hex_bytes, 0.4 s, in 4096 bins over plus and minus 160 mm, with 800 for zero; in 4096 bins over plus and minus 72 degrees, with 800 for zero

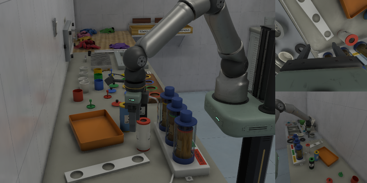R -10 475 908, -1 100 0, 16 0 99, 74. Base. Camera 660, 0 37 93, 100 0 0

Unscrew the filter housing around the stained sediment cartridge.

4D18BD45A80B800A6F52B800800800
